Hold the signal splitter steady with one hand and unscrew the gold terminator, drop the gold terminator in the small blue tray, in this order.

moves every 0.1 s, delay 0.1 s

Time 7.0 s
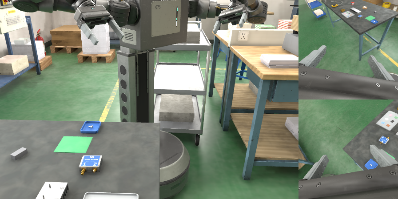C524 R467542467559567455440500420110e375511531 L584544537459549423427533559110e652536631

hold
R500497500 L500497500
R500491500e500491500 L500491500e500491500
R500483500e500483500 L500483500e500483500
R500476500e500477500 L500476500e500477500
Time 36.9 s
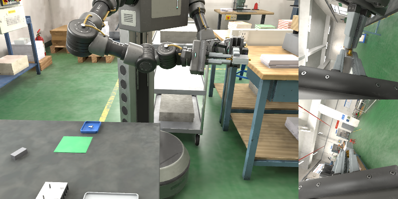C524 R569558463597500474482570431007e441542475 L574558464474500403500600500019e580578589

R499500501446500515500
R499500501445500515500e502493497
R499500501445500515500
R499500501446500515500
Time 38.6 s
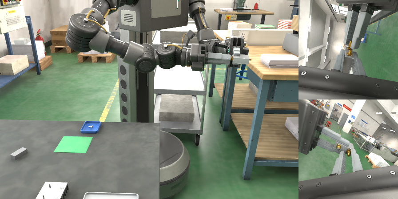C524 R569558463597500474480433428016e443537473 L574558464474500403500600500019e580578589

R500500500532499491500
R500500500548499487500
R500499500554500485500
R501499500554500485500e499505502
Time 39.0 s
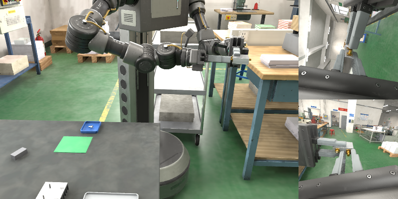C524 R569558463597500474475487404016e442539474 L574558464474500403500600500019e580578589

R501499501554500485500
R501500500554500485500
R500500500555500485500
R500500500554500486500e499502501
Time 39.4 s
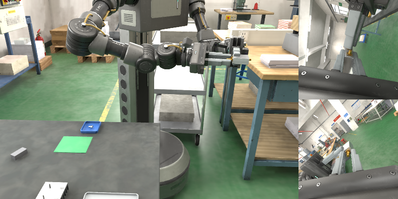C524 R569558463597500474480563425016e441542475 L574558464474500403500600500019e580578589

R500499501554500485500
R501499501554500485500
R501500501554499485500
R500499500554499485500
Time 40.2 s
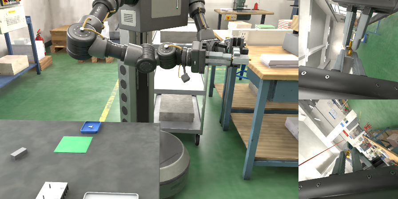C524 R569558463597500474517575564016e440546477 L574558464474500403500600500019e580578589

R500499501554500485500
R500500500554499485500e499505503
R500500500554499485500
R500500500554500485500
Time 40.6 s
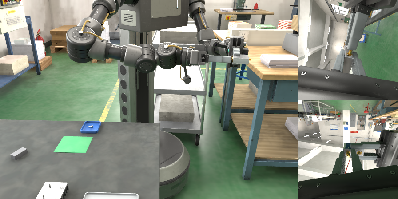C524 R569558463597499475525505597016e440549479 L574558464474500403500600500019e580578589

R500500501554500486500
R500500501554500486500e499504502
R500499500555500485500
R500500500555500485500
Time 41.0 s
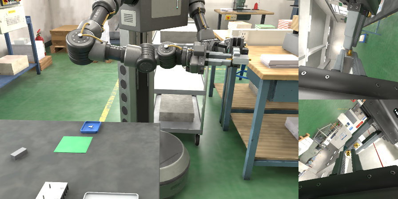C524 R569558463597500474519432570016e439551480 L574558464474500403500600500019e580578589

R500500501554499485500
R500499501542500488500
R500500500522500494500
R500500500506500498500
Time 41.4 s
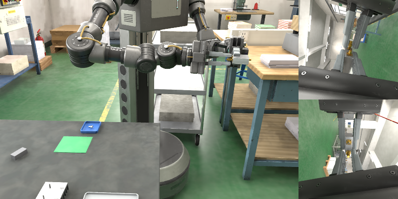C524 R569558463597500474505402521016e439554482 L574558464474500403500600500019e580578589

hold
R500500500500500500484
hold
hold
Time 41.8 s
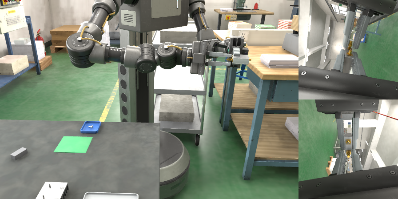C524 R569558463597500474505402520008e439554482 L574558464474500403500600500019e580578589

hold
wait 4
R500500501478500506500e501494497
R500500501457500512500
R500500501447500515500
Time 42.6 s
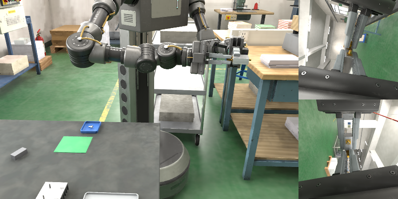C524 R569558463597499474510409539007e439552481 L574558464474500403501600500019e580578589

R500500500446500515500
R500500500445500515500e501492495
R500500500446500515500
R500500501446501515500
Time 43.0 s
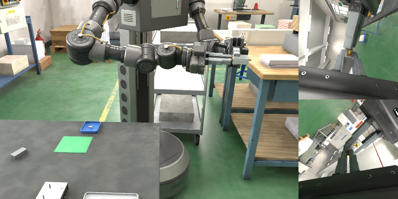C524 R569558463597500475524465591007e439550479 L574558464474500403500600500019e580578589

R500500501446501514500
R500500501446500515500e501493496
R500500500446500515500
R500500500446500515500
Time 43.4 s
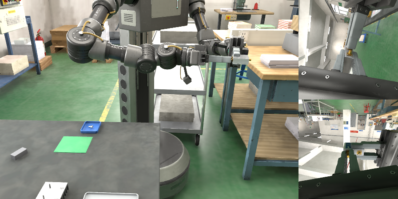C524 R569558463597500474523543587007e440547478 L574558464474500403500600500019e580578589

R500500500446500515500e501492496
R499500501445500515500
R499500501446501515500
R499500501446501515500
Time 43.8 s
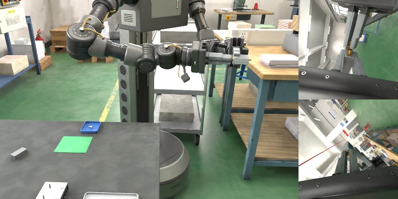C524 R569558463597499475508595530007e440545477 L574558464474500403500600500019e580578589

R500500501446500515500e502492496
R500500501445500515500
R499500501445500515500
R499500501445500515500
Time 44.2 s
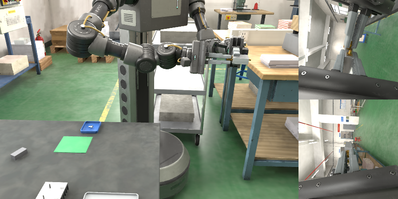C524 R569558463597499474488588454007e441542475 L574558464474500403500600500019e580578589

R499500501446500515500
R499500501447500515500e502492496
R499500501446500515500
R499500501445500515500
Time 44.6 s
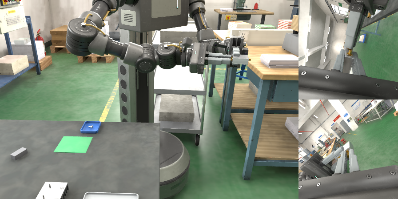C524 R569558463597500474475527407007e442540474 L574558464474500403500600500019e580578589

R499500500446500515500
R498500500446500515500
R498500500449500514500e502493497
R499500501467500509500
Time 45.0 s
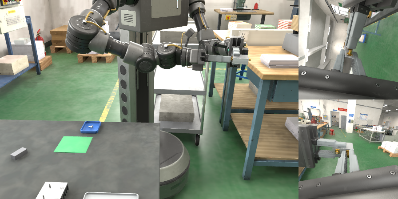C524 R569558463597500474478450416007e443538473 L573558464474500404500600500019e580578589

R499500501487500504500
hold
hold
R500500500500500500500
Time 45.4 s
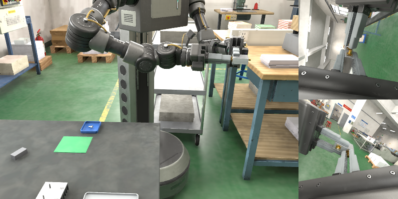C524 R569558463597500474481433429007e443537473 L573558464474500404500600500019e580578589

hold
hold
hold
R500500500500500500500
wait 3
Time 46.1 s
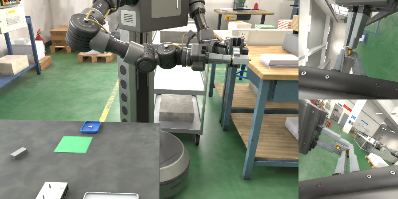C524 R569558463597500474481432429007e443537473 L574558464474500403500600500019e580578589

R499500501500500500514
R499500501500500500509
hold
R500499500
hold
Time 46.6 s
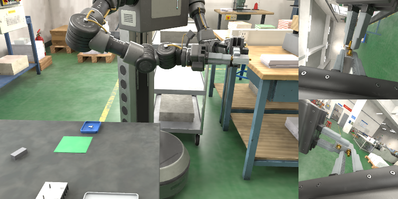C524 R569558463597500474481432429016e443537473 L574558464474500403500600500019e580578589

R500499500515500496500
R499500501536500490500
R499500501550500486500
R499500501554500485500
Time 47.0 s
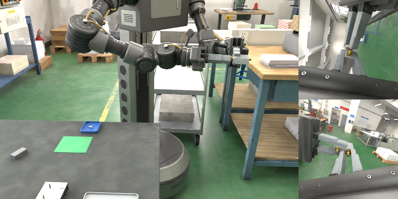C524 R569558463597500474475470408016e442539474 L574558464474500403500600500019e580578589

R500500500554500485500e499503501
R501500500553500486500
R501499500554500486500
R500499501554499485500
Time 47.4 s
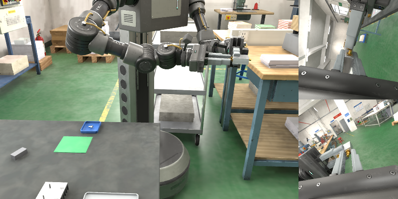C524 R569558463597500474477547415016e441541474 L574558464474500403500600500019e580578589

R500500500554500485500
R500500500554500485500
R501499500555500485500e499504502
R501500501554500485500
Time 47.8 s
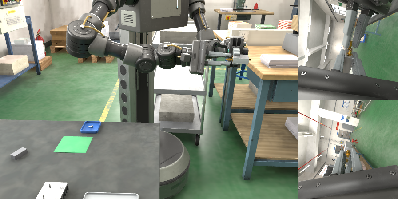C524 R569558463597500474493596474016e441544476 L574558464474500403500600500019e580578589

R501499500554500485500
R500500500554500485500
R500499500554499485500e499503502
R500500501554499485500
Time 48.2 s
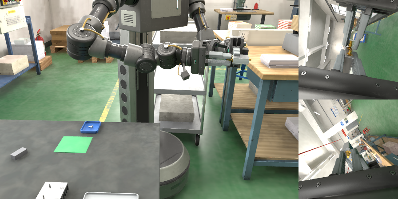C524 R569558463597499474514586550016e440546477 L574558464474500403500600500019e580578589

R500500500553500486500
R500500501554500486500
R500499500554500485500
R500500500555500485500e499504502
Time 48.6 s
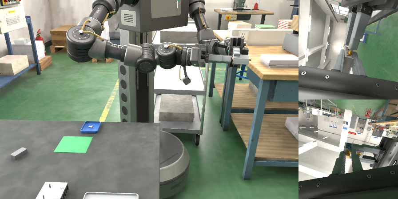C524 R569558463597500474525523594016e440549479 L574558464474500403500600500019e580578589

R500500500554499485500
R500499500554499485500
R500500501554500485500
R500500501554500485500
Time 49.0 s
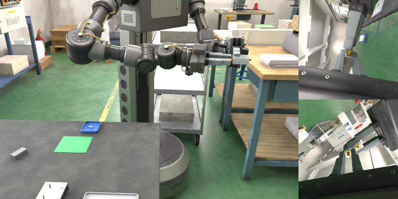C524 R569558463597500474521446581016e439551480 L574558464474500403500600500019e580578589

R500500501554500485500e499505503
R500499500554500485500
R500499500540500489500
R500500500520499495500
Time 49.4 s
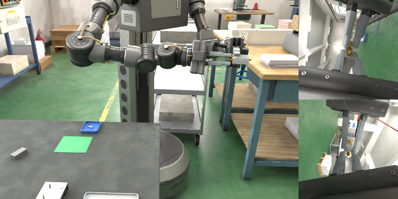C524 R569558463597500474506403525016e439554481 L574558464474500403500600500019e580578589

hold
R499499500500500500484
hold
hold
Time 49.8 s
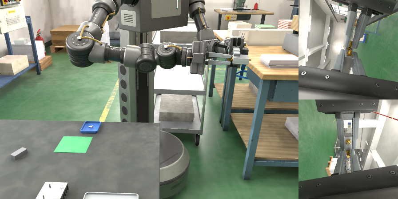C524 R569558463597500474505402520008e439553481 L574558464474500403500600500019e580578589

R500500500
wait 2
R500500500479500506500
R500500500457500511500
R500500500446500514500e501493496
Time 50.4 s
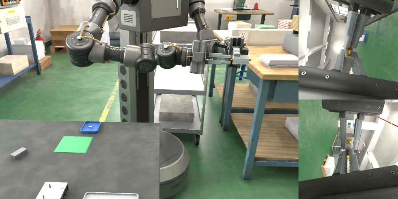C524 R569558463597499475512413547007e439553481 L574558464474500403500600500019e580578589

R500500500446501515500
R500500501446501515500
R500500501446500515500
R500500501445500515500e501492495
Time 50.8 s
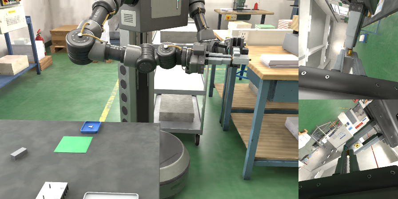C524 R569558463597500474525475594007e439550480 L574558464474500403501600500019e580578589

R500500500446500515500
R500500500446501515500
R500500500446500515500
R500500501445500515500e502492496
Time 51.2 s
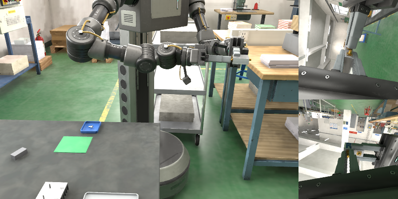C524 R569558463597500474522552582007e440548478 L574558464474500403500600500019e580578589

R500500501446500515500
R500500501446500515500
R500500501445500515500
R499500501446500515500
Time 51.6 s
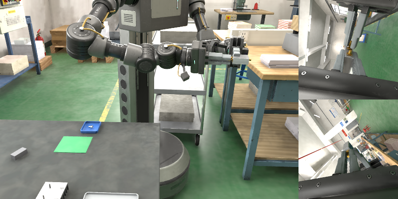C524 R569558463597500474506598521007e440545477 L574558464474500403500600500019e580578589

R499500501446500515500e502492496
R500500501446500515500
R500500501446500514500
R499500500445500515500
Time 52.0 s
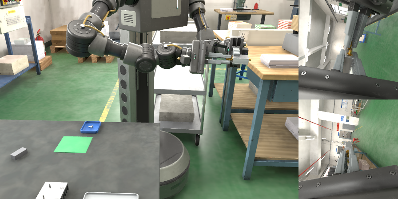C524 R569558463597499474486583446007e441542475 L574558464474500403500600500019e580578589

R499500500446500515500
R499500501446500515500e502493497
R499500501445500515500
R499500501446500515500
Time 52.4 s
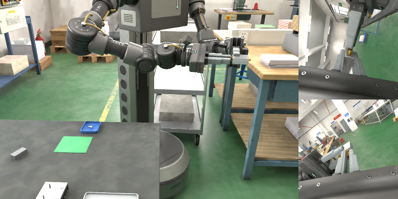C524 R569558463597500474475517405007e442540474 L574558464474500403500600500019e580578589

R499500501446500515500
R498500500446500515500e502493497
R499500500449500514500
R499500500467500509500
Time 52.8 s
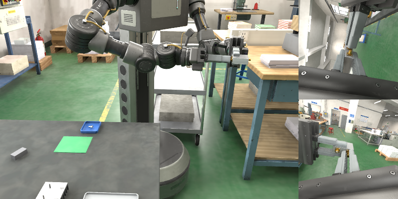C524 R569558463597500475479442421007e442538473 L574558464474500403500600500019e580578589

hold
hold
hold
R499500501500500500514
R499500501500500500509
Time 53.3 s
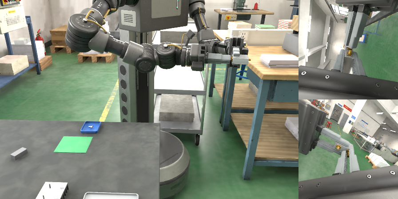C524 R569558463597500475481433429007e442538473 L574558464474500403500600500019e580578589

hold
hold
R500500500512500497500
R500500500533500491500
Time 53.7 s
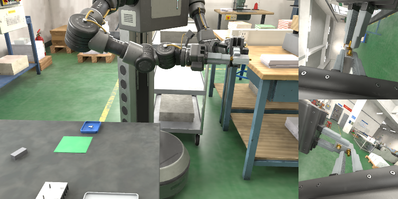C524 R568558464597500475480437425016e442538473 L574558464474500403500600500019e580578589

R500500500548500487500
R501499500554500485500e499503501
R501499500554500485500
R501499500554500485500
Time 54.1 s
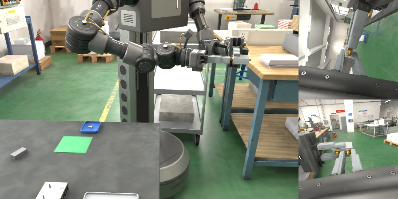C524 R569558463597499474475507404016e442540474 L574558464474500403500600500019e580578589

R500500501554500486500
R500500501555500485500
R500499500555500485500e499504502
R501500500554500485500
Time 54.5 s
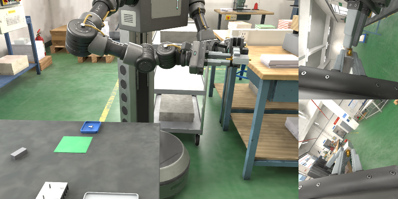C524 R569558463597500474484577439016e441542475 L574558464474500403500600500019e580578589

R501499500554500485500
R500501501553499485500
R500500500554499485500e499504502
R500500500555500486500
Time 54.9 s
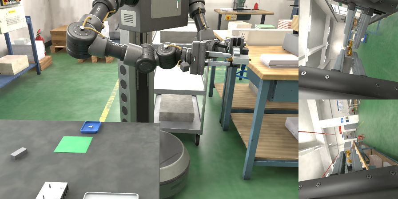C524 R569558463597499475504599511016e440545476 L574558464474500403500600500019e580578589

R501499500554500486500
R500500501554500485500
R500500501554500485500
R500499500554500485500e499503502
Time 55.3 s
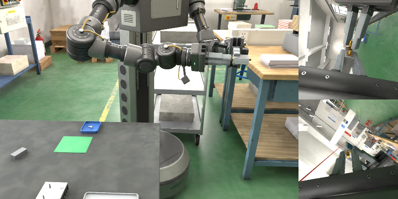C524 R569558463597500474521561577016e440548478 L574558464474500403500600500019e580578589

R500499500554500485500
R500500500553499485500
R500500501554499485500
R500499500554500485500
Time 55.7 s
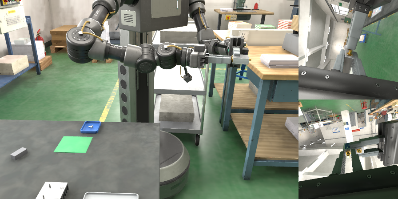C524 R569558463597499474525485596016e439550479 L574558464474500403500600500019e580578589

R500500501555500486500e499505503
R500500501554500485500
R500500500554499485500
R500500500554499485500e499505503
